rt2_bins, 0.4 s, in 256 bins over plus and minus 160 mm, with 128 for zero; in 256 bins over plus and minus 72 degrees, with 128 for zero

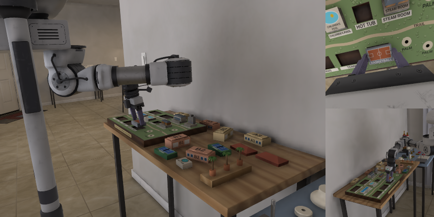R 552 159 883, 17 0 -99, 0 -100 0, 67. Base. Camera 97 -851 1178, 49 84 -21, 86 -51 -5

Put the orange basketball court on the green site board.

0 126 130 126 128 128 128 121 128 128 128
